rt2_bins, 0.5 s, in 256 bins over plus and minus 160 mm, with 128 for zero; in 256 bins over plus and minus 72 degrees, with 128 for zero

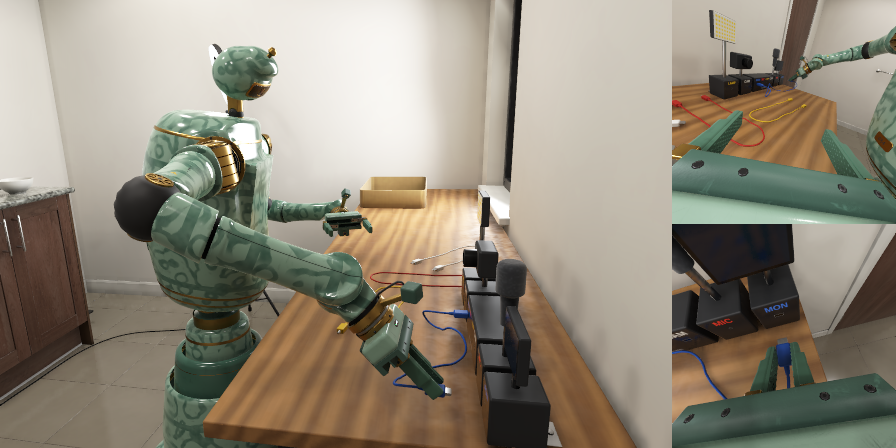R 490 -572 66, 67 -16 -73, -22 -97 0, 19. L 380 154 116, 22 -97 -7, -98 -22 0, 110. Base. Camera 362 -1189 468, -2 97 -24, 100 1 -3

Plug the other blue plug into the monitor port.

0 152 123 116 128 127 131 254 128 128 128 128 128 128 0 128 128 128
